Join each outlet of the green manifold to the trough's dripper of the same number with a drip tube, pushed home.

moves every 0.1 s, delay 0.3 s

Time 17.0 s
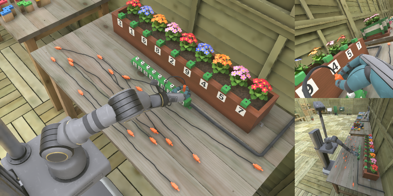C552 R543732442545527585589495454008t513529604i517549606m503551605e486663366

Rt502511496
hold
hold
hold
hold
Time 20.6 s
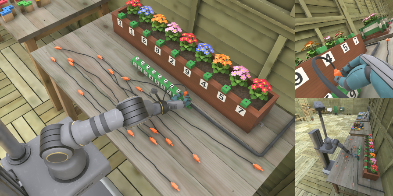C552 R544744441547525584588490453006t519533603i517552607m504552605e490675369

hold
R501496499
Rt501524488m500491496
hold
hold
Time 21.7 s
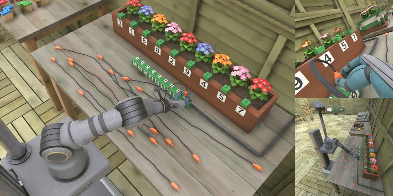C552 R545743441544526586589501454007t515530604i517550607m503551605e490671366

Rt501495500i499506500m500506500
Rt499488500i500511499m500510500
Rt498486500i501512499m500511500
Rt498490500i502508499m500507500
hold
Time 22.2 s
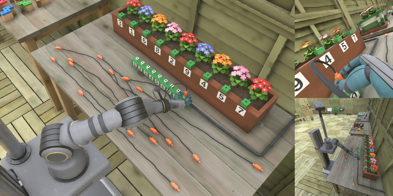C552 R545742440545526586589501454016t515527604i515554607m503555605e490670366

hold
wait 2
R500500499
hold
R499499498
R497498494
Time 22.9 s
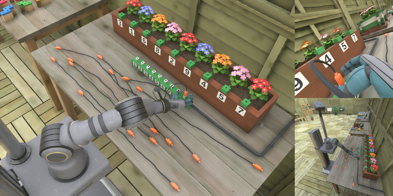C552 R545742440544526586589501454039t513513604i517565605m503565605e490671366

R494496489499500500500
R489492481497498500500
R484489474493495499500
R479485470488491499500
R476483471483488498500
R473482476481486498500
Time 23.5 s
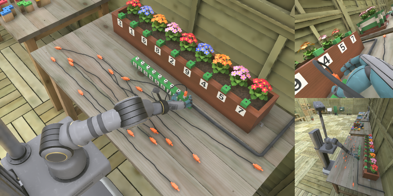C552 R543741437544527586589500454039t513513604i517565605m503565605e489668364

R469483484480485498500
R467486497480484499500
R466489509480483499500
R467492520481482500500
R469495526481481500500
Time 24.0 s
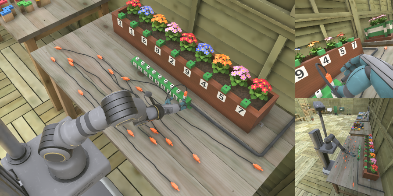C552 R534736428533542584594491467039t513513604i517565605m503565605e481653357

R471497530482481500500
R472498531483480501500
R473499533484480501500
R473499533484479501500
R473500534485478501500
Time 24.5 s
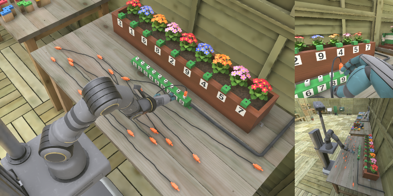C552 R519733433513565575599484497039t513513604i517565605m503565605e470642360

R474500534486478501500
R474500534487477501500
R474500534487477501500
R474501534488477500500
R474502534489476500500
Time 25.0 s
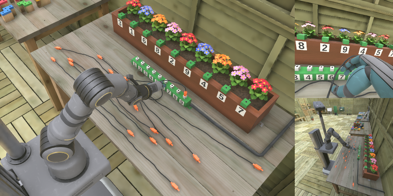C552 R508733446493580560595488528039t513514604i517566605m503565605e466640365

R474503534491476500500i501499500
R474505534492475499500
R474507533492475499500
R474510532493475498500
R474514530494475498500
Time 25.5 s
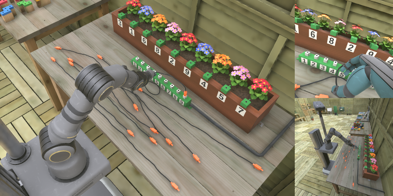C552 R496734459476588541581495559039t513514604i517566605m503565605e466642370

R476518528495475497500
R477523524496475496500
R480527519497475495500
R486525513498476495500
R491520508499479495500
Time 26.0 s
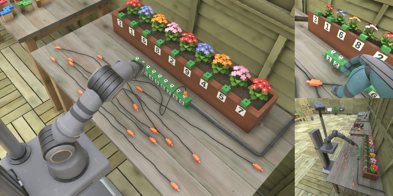C552 R485739471468592522556500583039t513513604i518565605m503565605e472650377

R496512504500485496500
R498506501500492498500
hold
R500500500
hold
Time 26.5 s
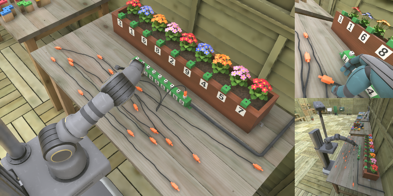C552 R480748476470595509528500596039t513513604i518565605m503565605e479662381

hold
hold
R493505502501494504500t499505501i499495500m500495500
R486510504501487508500
R485515505502482511500i500494500m500495500
R489516504502481512500t500505500i500494500m500495500
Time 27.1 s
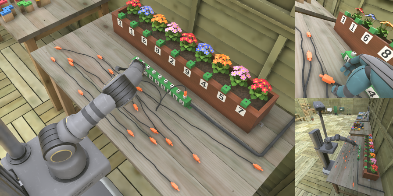C552 R479749476470595508525500597039t513513604i518565605m503565605e480663381

R494515502502486509500t500505500i500494500m500495500
R498514501t500506500i500494500m500495500
Rt500505500i500494500m500495500
R500505500t500505500i500494500m500495500
Rt500506500i500494500m500495500
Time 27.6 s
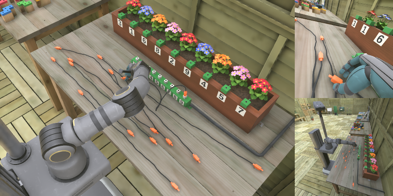C552 R474754478457590502505501600024t513520605i518556606m503557605e487679381

Rt500506499i500494499m500495500
Rt500501499i500499499m500495500
Rm500496500
Rt501506499i500496499m501500500
Rt501513497i500492498m500500499
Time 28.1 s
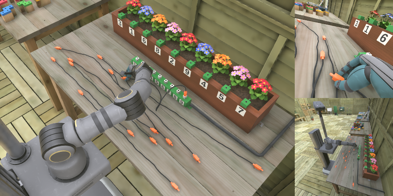C552 R474756478456590501502500600012t513526605i518550606m503551605e487682381

R500500498t502519494i499488496m500498498
R500491498500500498500t501519494m500496499
R502479498500500495500t502517494i499488496
R508463493500499489500t502512496i499491497m500497499
R516452487501499482500
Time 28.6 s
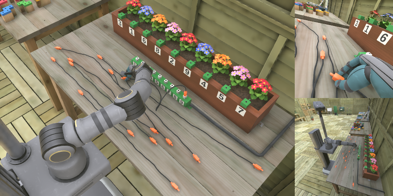C552 R474756478456590501502500600009t513528605i518548606m504550604e487682381

R525448480501499478500
R532451474501498476500t502514496i500489496m500496499
R538456470501498475500t502515495
R541461467500498475500t502517494i499487495m500495498
R543464465500498475500
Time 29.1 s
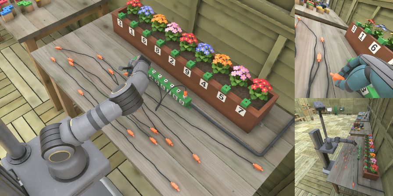C552 R478745476468595502501499600009t512528605i517549606m503550605e484667377

R544466464500498474500t502515495i499489496m500496498
R545468464501498474500t502514495i500490496
R546468465501498474500t502513496m501497499
R546469465501498475500t502512496i499491497
R546469464501498475500
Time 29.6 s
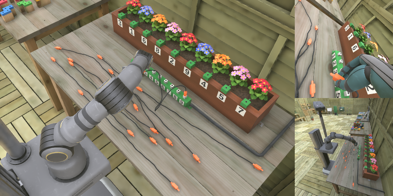C552 R494728464502600503498497600008t512528605i517548606m503550605e477650365

R546470465501499475500
R547470467501499474500
R550471473501499474500
R553473482500498474500
R553480501500498475500
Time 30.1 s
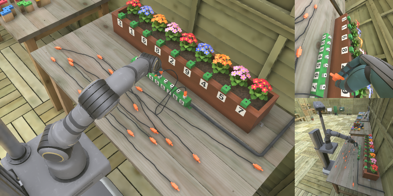C552 R515714449539592506494496600009t512528605i517548606m504550605e469641355

R550489520500498475500
R540498534501498477500t503514496i500490496m500496498
R529503541501498479500t503516495i500489496
R521505545501499479500t503517494i499488495m500495498
R518506550501499477500e479522575
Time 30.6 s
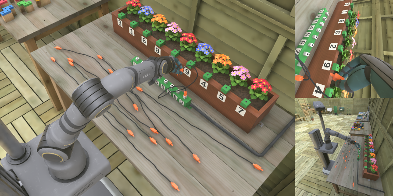C552 R537705444568573508491497600009t512528605i517548606m504550605e467639357

R517506552501498475500e479530572
R513505546501498475500e480533562
R508504534501498477500e482530549
R503502521501499484500
R501500510t502516494m500496498
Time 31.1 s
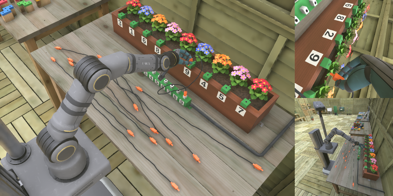C552 R547707460584553511488499599008t513528605i517548606m504549605e461645383

Rt502512496i500491497m500498499
hold
hold
hold
R501509500502500498500
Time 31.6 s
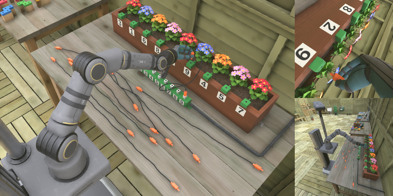C552 R550708471594532513486501599008t513528605i517548606m504549605e457653396

R501517500504500496500
R501520500504500496500
R501517500
R500513499503500499500
R500512499503500500500
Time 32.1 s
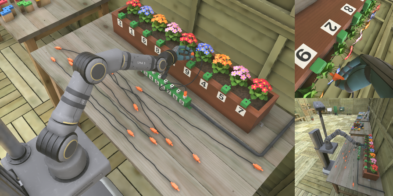C552 R550710471594530513486499599009t513528605i518548606m504550605e456655397

hold
hold
Rt503514496i499490496m500496498
R501503499t503515495i499489495m500495498
Rt504517494i499488495
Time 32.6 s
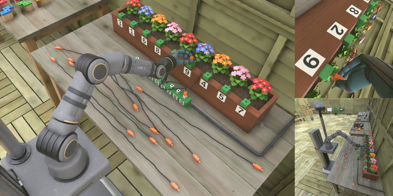C552 R550715471595527515486495599009t512528605i518548606m504550605e457658400

hold
Rt504520493i499486495m500494498
R501505499503500501500t505527488i499482492m500492496
R501508498506500501500t505528487i499481491
R502511497507500501500t506528487i499480491m501491496
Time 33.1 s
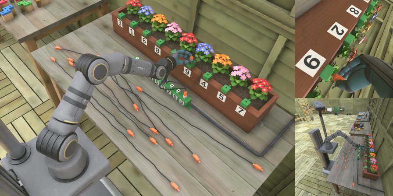C552 R550715471595527515486494599008t512528605i517548605m504550605e457658400

R502513496506500501500i498481491m501491496
R503515495504500501500
R504516495503501502500
R504514495
R504514494501501502500t510527488m500489495
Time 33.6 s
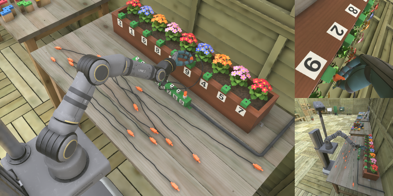C552 R550716471595526517486488598007t510529604i519547606m504550605e458660400

R504514493
R504512493t508527488m500490496
R503507497497500501500
R502501501494500501500
R501498502490501501500
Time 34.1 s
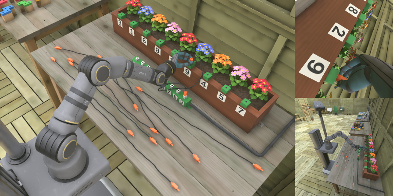C552 R550718471595525518486483598007t508530604i520548606m503551605e459661400

R500496503488501500500
R500497502490500500500
hold
hold
hold
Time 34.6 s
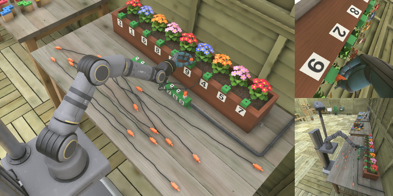C552 R550718471595527516487490599007t509530604i520548606m503551605e458660400

Rt505527487m501492496
hold
Rt503521491i496485493m500494497
Rt501507498i498495498m499498499
Rt500499500i501500500m499500500
Rt501499500i502501500m500501500
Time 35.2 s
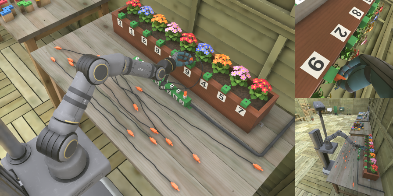C552 R550718471595528515486495599007t510530604i520548606m504550605e457659400

Rt501499500i501502500m500502500
Rt500499500i501503500m500503500
Rt500496500i500507500m500506500
Rt502490499i499511499m500511500
Rt503487499i498513499m500513500
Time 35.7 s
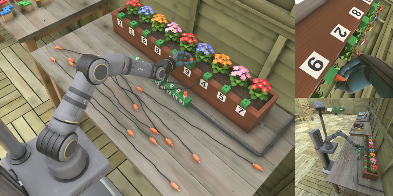C552 R550717471595528515486495599012t510526605i520550606m503552605e457659400

Rt502490500m500508500
Ri498505500
hold
Rt501500500
hold
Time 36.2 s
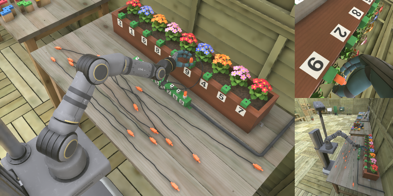C552 R550717471595528515486495599036t512515604i519564605m503565605e457659400

R500499499
R499499499
R498499499
R494498499
R489496497
R480493494501502503500
R472490490502503507500
R467488486504505513500
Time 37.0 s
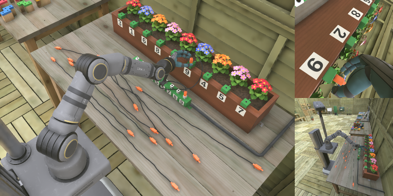C552 R548717471595528515486495599039t513513604i518565605m503565605e457659400

R467487482505507518500
R468488478506509521500
R469488476506509523500
R471488474506509523500
R472489473506509524500
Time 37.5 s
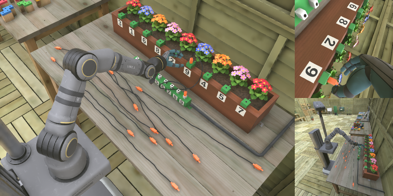C552 R537714466591540511493490599039t513513604i518565605m503565605e450649396

R472491473506509524500
R471495475507509524500
R470502479507509523500
R470509484506509523500
R471518491506509523500
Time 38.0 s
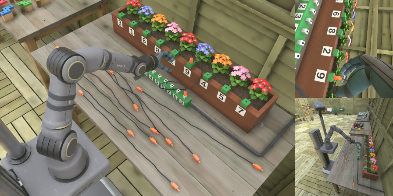C552 R525710456574567505510482598039t513513604i518565605m503565605e444638383

R474524498506509524500
R478528504506510524500
R480530508506510524500
R482532511507509523500
R483533511507509523500
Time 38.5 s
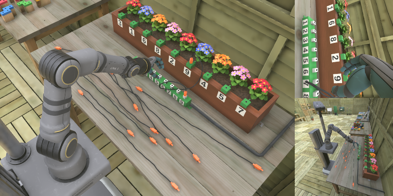C552 R513715451553585504526479594039t513513604i518565605m503565605e442634376

R485534510507509523500
R485535509507509524500
R486536507507509524500
R486536505507509524500
R487536503507509523500
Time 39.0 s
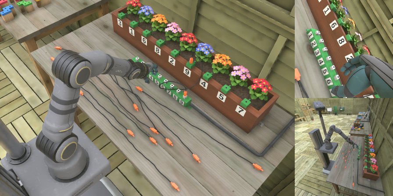C552 R504730455521598507546484587039t513513604i518565605m503565605e449637379

R489534501507509523500
R492528499507508522500
R495521498506508520500
R497512499505505514500
R499506500503503508500
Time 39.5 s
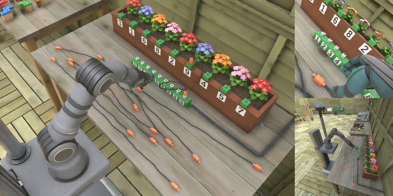C552 R498743457493599514559493580039t513513604i518565605m503565605e464644378

hold
R500500500
hold
hold
hold
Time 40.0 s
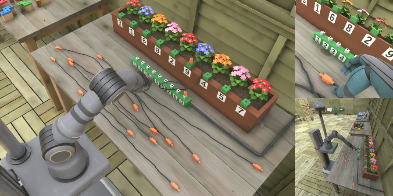C552 R496749457477595520565500576039t513513604i518565605m503565605e473650374

R493505505t500503500i500497500m500497500
R487510510500499500500t500505500i500495500m500495500
R485515512i500495500m500495500
R488516510500499500500t500504500i500495500m500495500
R493515506500499500500t500504500i500495500m500495500
R497514503i500495500m500495500
R499510501t500504500i500495500m500495500
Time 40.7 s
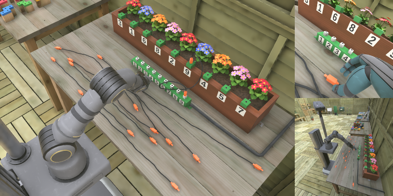C552 R493751459476595520565500576031t513517604i518561605m503561605e473651376

Rt500504500i500495500m500495500
Rt500504500i500495500m500495500
Rt500504500i500495500
Rt500504500i500495500m500496500
Rt500504500i500495500m500496501
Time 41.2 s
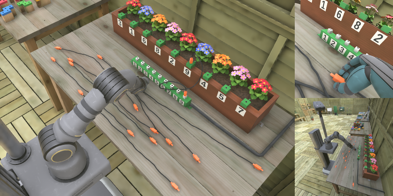C552 R492756461476595520564500577020t513522604i518554605m503555605e475654379

Rt500504500i500496500m500496501
Rt500499500i500500499m500496501
R499502499t500504499i500496499m500499500
R499498499499499499500t500510497i500492497m500499499
R499492499499497496500t501517494i499489496m500497498
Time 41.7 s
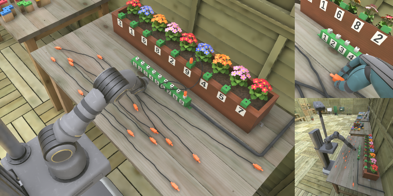C552 R492756461477595520564499577011t513525605i518548606m503549605e475654379

R500484499498494490500t502518494i499488496m500496498
R501476498497492485500t502512496i499492497m500497498
R503472496497490481500t502511497
R506471494497489479500
R509473492496488478500
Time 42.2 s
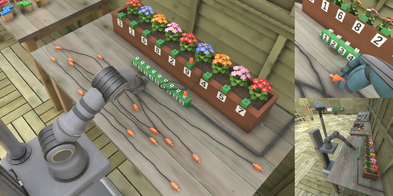C552 R492754460480596519562498579008t512527604i518547606m503549605e473652379

R512476490496488478500
R514479488496488478500
R516481486497489478500
R518483485497489478500
R519485484496489478500
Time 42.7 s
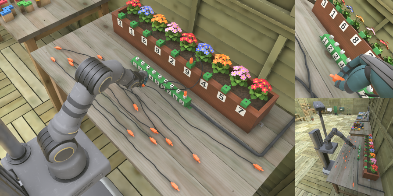C552 R494745458502599514549487586009t513526604i518547606m503549604e462643379

R520486484496488478500
R520488484496488478500
R521490484497488478500
R522491485497488478500
R523492486497488478500e506500493
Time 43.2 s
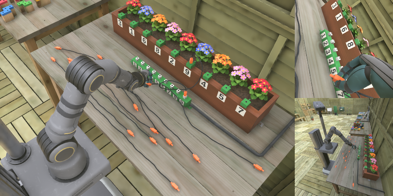C552 R502738453530595512529479593009t513526604i518547606m503549604e458639376

R524492489496488478500e507502495
R525493492496489478500
R526495496497489478500
R526497503497489478500
R526499508497488478500
